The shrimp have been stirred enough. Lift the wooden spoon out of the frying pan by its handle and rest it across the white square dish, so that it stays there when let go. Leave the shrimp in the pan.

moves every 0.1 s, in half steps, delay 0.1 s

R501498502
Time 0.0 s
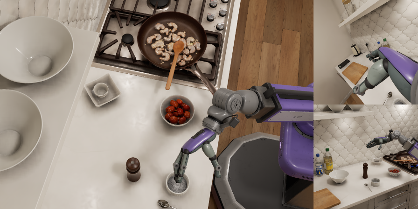C562 R540766332512549414402495483093t515490622i521603619m504605623r487605619l472601598e581759388

hold
Ri501500500r500493502l500498501
Ri502500500m501500500r500464501l501481507
Rm502500500r501442485l504457503
Ri502500500m502500500r503438464l509439482
Rr504460461l509450468
Rr503482471l507473470
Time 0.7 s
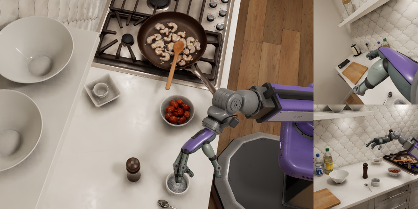C562 R540766332512549414402495483093t515490622i523603619m506605623r488549608l475560603e581759388

Rl503492483
Rr500498494
R497502511503504497500t500504500i500497501m500496500l501499497
R489508526507508490500t500507500i500494502m500493500r500500498
R478516546513514480500t500510500i500491503m500490500
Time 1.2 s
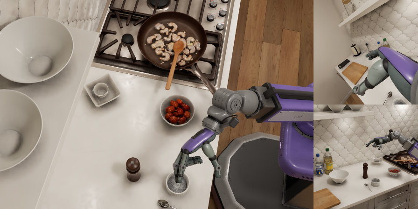C562 R540766332512550414401495484093t515491622i524603619m506604623r491531579l481532572e581759388

R469522561515520473500t500511500i500492502m500489500
R464528577516528468500t500511500i500491502m500489500
R461534590517536464500t500512500i500491501m500489500
R461536598516542460500t500510500i500490501m500489500
R464536600516544460500t500508500i500489500m500488500
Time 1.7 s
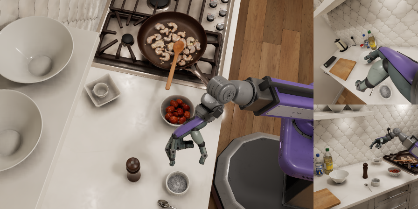C562 R532773348508557418402519503067t515507622i524590623m506588623r491531578l481532571e577755394

R468536599516546460500t500506500i500489500m500488500
R472536599514548463500t500505500i500489500m500488500
R477536600510550464500t500505500i500489500m500495500
R480538599505552465500t500506500i500495500m500495500
R485538600500554465500t500507500i500496500
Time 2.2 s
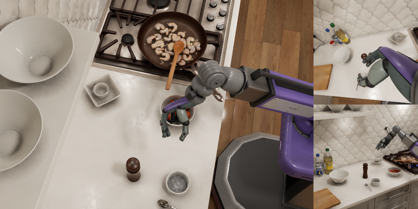C562 R523782372497564424423547542040t515517622i524573623m506571623r491531578l481532571e570752403

R489538599498554465500t500508500
R493536598496554466500t500501499i499496500m500497499r500500499
R494538597495556468500t500508497i499493499m500494498r500499497l501500497
R500538596495556468500t500502500i500499500m501500500r500500499l501500500
R503538593493556469500t500506499i500499500m500499500l501500500
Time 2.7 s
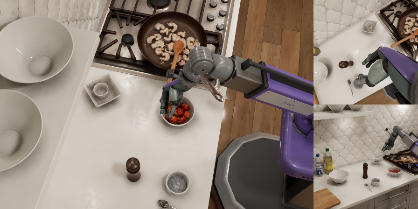C562 R520792396481565427466566567027t515525621i523567623m506567622r491531578l481532570e564755415

R505538592492556471500t500498501i500504500m500503501r500500501l501500502
R509538589490556472500t500499500r500500501
R512536586488556474500t500498501i500502500
R516536585488556474500
R517536582487554475500
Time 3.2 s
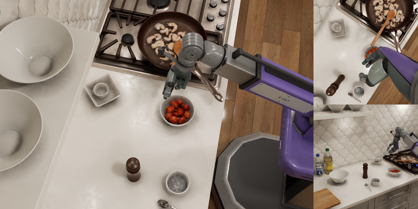C562 R520802419464566434516574565026t515527621i523569623m506568623r491531578l482532571e560759429

R520536577487554477500
R521538575486554479500
R525538572486554479500
R524538568484552482500
R524538562485552484500
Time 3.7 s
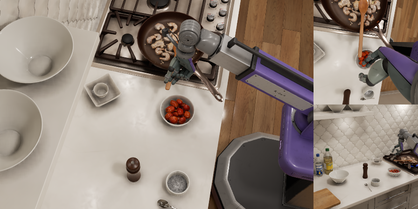C562 R525811438448567447556574538027t515527622i523569623m506568623r491531578l482532571e560766445

R524538556485550484500
R524538549487550483500
R520536540489546484500
R516532529494540485500
R509526518496532487500
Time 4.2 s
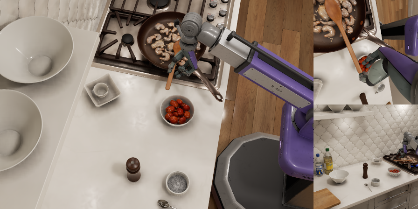C562 R530821452438569463575567500027t515527622i523569623m506568623r491531578l482532571e563775458

R507522509499526488500
R503518503499520490500
R502512501502514493500
R500506500501508496500
hold
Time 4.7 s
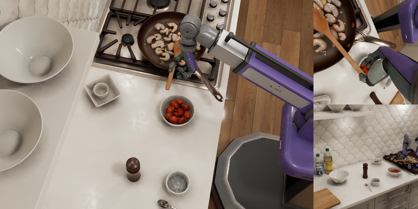C562 R531827455438575475579559483027t515527622i523569623m506568623r491531578l482532571e562779459

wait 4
R502498501
hold
hold
R502500499
R505510496503502510500
R507520494505504517500
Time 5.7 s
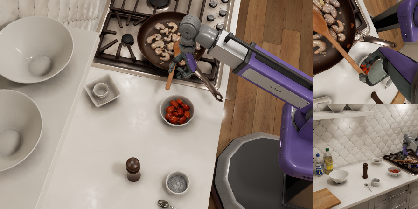C562 R531827455439575476579559482027t515527622i523569623m506568623r491531578l482532571e562779459

R506526490505506526500
R502526491506508527500
R498524492506508529500
R494522493506508527500
R490518494505508526500
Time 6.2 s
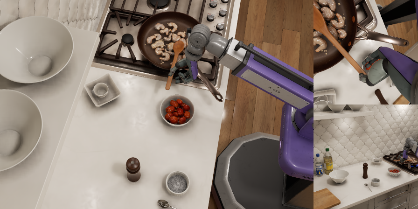C562 R530833453424563483565574481027t515527622i523569623m506568623r491531578l482532571e573786454

R489514497506506521500
R491508498504504515500
R496506499503502510500
R500502500502502506500
hold
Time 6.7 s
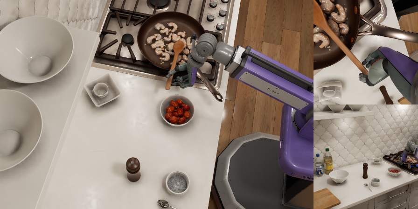C562 R528836452414550489551584482027t515527622i523569623m506568623r491531578l482532571e579792450

hold
Rt500502500i500499500m500499500
Rt500505500i500496500m500495500
Rt500505500
Rt500505500i500496500m500495500
Rt500504500i500496500m500495500
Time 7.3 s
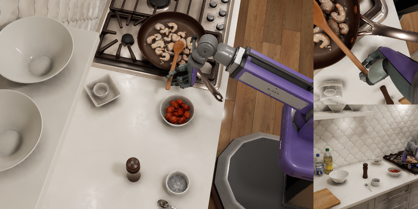C562 R528836452414549489550585482020t515530622i523566623m506565623r491531578l482532571e580792450

Rt500504500i500496500m500495500
Rt500504500i500496499m500495500
Rt499504500i500496499m500495500
Rt499504500m500495500
Rt500499500i500499500m500499500
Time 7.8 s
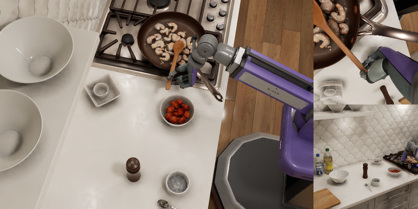C562 R528836452414549489550584482008t515535622i523560622m506558623r491531578l482532571e580792450

Rm500501499
Rm500501499
Ri500498500
Ri500496499
hold
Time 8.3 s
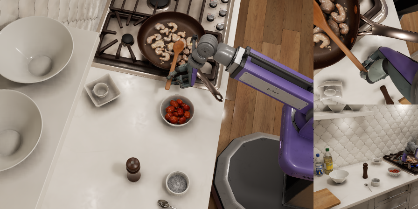C562 R528836452414549489550584482009t515534622i524559622m506558623r491531578l482532571e580792450

Rt500507498i500499500m500498499r500500499
Rt501515495i499496499m500494498r500499496l501500497
Rt502522491i498492498m499491496l502499496
Ri498489497m499491496r500499496
Rt502520491m499490495r500499496l502499496
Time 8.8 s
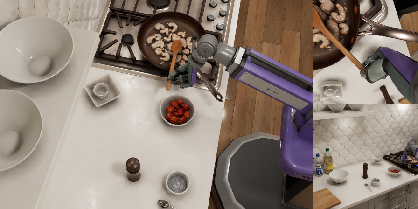C562 R528836452414549489550584482004t515537622i524557622m506556622r492531576l482532568e580792450

Rr500499496l501499496
Rm500491496r500499496l501499496
Rr500499496l501499496
Rr500499496l501500497
R501496502
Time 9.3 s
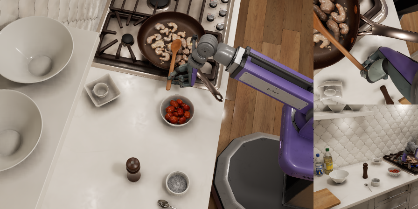C562 R528836452414549489550584482003t515537622i524556622m506555622r492529571l483530562e580792450

R501488502r500499496l501501498
R500476500501498498500
R502464499505496496500r500500496l500501498
R500448500509494493500
R501436502510494493500
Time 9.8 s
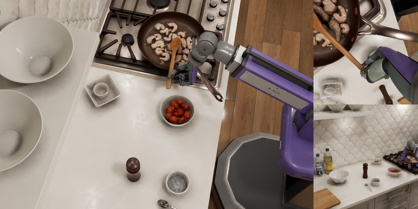C562 R527832452414550489552584484003t515537622i524556622m506555622r492528567l484530559e579789449

R500426500514492490500t503520491r500500497l500500499
R500424500516490489500
R500430500514490490500
R499444502510494493500
R500464500507496496500
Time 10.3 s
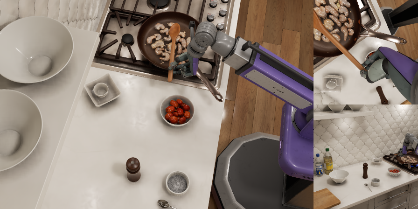C562 R528815452420559489559581497003t515537622i524556622m506555622r492528564l483531556e574773447

R500482500
hold
hold
hold
R474500495500492500500
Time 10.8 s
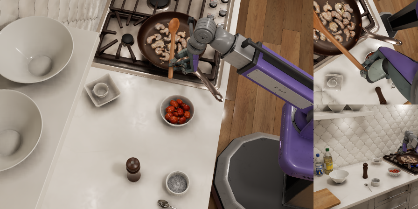C562 R527811452421560489561579500003t516537622i524556622m506555622r492528564l483531556e572768446

R444500487500482500500
R412504477502472499500
R398508471502466499500
R388514465502462501500
R390522463501464502500
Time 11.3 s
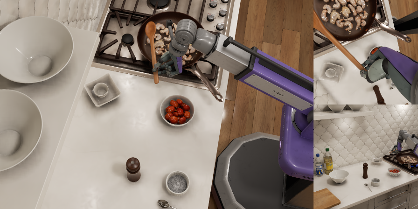C562 R510812447425561475560579513003t516537622i524556622m506555622r492528564l483531556e557768446

R395532459501464502500
R399540460501466502500
R405552458501468502500
R411564459501472502500
R424580461501474502500
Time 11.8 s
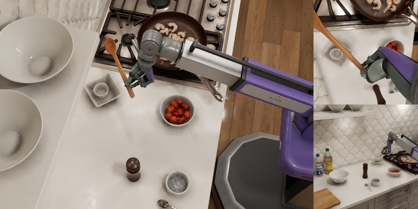C562 R484823436435561454553579530003t516537622i524556622m506555622r492528564l483531556e530774443

R439590468501478502500
R460586478501484502500
R480574487
R496554495
R502538499500498500500
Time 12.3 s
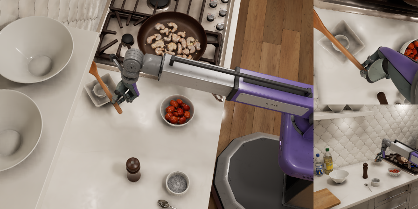C562 R472843429442561446548579538003t516537622i524556622m506555622r492528564l483531556e515792439

R504522501
hold
hold
R502496501
hold
hold
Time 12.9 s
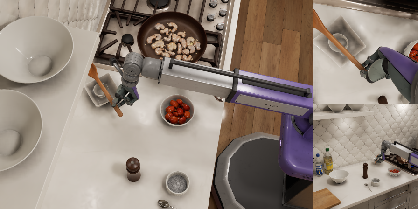C562 R472847429442561445548579538003t516537622i524556622m506555622r492528564l483531556e515797439

hold
R502496501
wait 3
R503504503501502502500
R503512503502502501500
R503516503502502501500
R502516501
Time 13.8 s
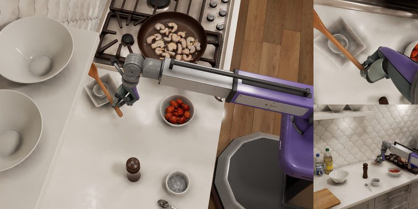C562 R472848429442561447548579538003t516537622i524556622m506555622r492528564l483531556e516797439

R502512501501500502500
R502508501
R502504501
R502502501
hold
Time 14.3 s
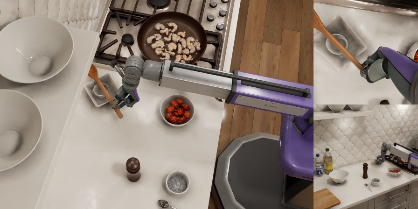C562 R472851430441561447547579539003t516537622i524556622m506555622r492528564l483531556e516800439

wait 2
Rt500511496i499496499m500496498
Rt501500500i500501500m500499500r500499500
Rt500499500m500501500r500500501
Rr500501500
Rt500500499i500501500m500501499r500501500
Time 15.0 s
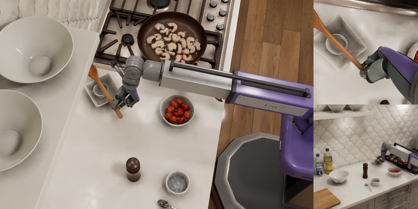C562 R472852430441561447547579539006t516535622i524558622m506556622r492528565l483531556e516801439

Rt500500499i500501500m500502499r500500499
Rt500496499i500505501m500505500r500499500l500500501
Rt499491500i500509501m500509501r499501505l500500502
Ri500510500m500510501r499501506l500500508
Rt499495500i500506500m500507501l500500508
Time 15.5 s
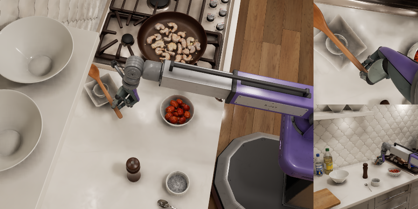C562 R472852430441561447547579539015t516531621i524562623m506561622r492528566l483531557e516801439

Rr500502508l500501509
hold
R505494503t500497500i500503500m500504500l500501505
R511488509t500496500i500504500m500505500r499501502
R519476515m500504500l500501502
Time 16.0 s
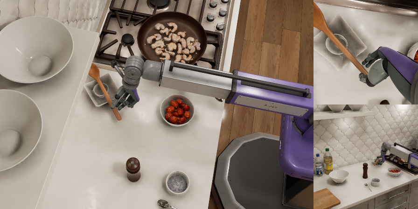C562 R473851430441561447547579539027t515526621i524569623m507569623r492531576l482531568e516800439

R527466523t500495500i500504500m500504500l500501502
R536450531
R544432539t500495500i500505500m500505500
R552414543t500497500i500503500m500503500
R552410545t500495500i500505500m500505500
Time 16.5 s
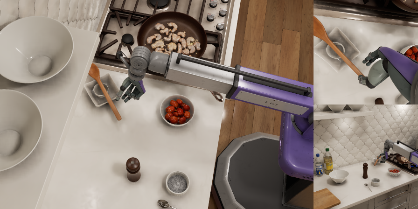C562 R479842436441561447547579539040t515520621i524575623m507575623r491532578l482532570e523792444

R547416541t500498500i500502500m500502500
R534434532t501495500i500505500m500505500
R522456519t501496500i500504500m500504500
R511478509i500504500
hold
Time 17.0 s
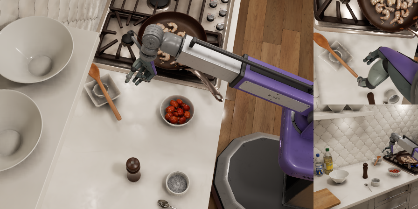C562 R489824444441561447547579539052t515514621i524581623m507581623r491532578l482532570e531777451

hold
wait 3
R502500499
hold
hold
hold
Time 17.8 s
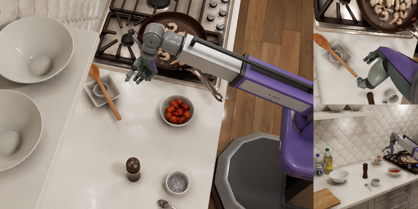C562 R489824444441561447547579539055t515513621i524583623m507583623r491532578l482532570e532777451

hold
hold
hold
hold
hold
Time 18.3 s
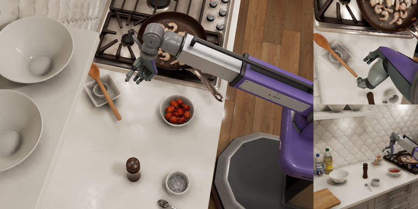C562 R489824444441561447547579539055t515513621i524583623m507583623r491532578l482532570e532777451

hold
hold
hold
hold
hold
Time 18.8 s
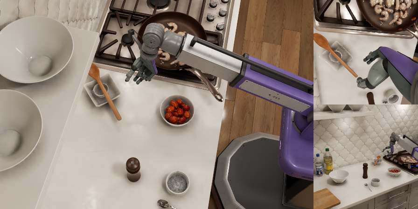C562 R489824444441561447547579539055t515513621i524583623m507583623r491532578l482532570e532777451

done
